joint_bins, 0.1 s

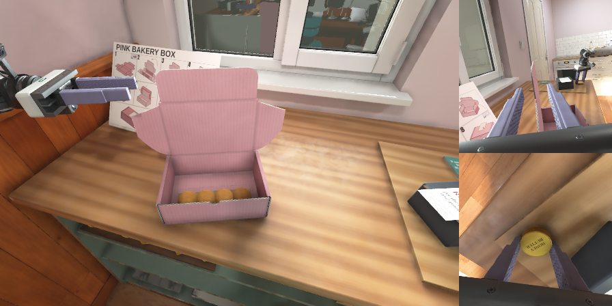R joints 103 122 -104 126 -114 89 -103, 229 -580 27, 9 -28 -96, 95 31 0, 54. L joints 96 43 -111 52 16 83 80, 584 166 272, 0 -100 0, -100 0 2, 44. Torso joints 298. Base. Camera 154 -8 455, 75 -7 -66, -9 -100 0

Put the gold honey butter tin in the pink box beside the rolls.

128 128 136 129 133 134 127 89 128 128 128 128 128 128 128 88 128 128 128 128
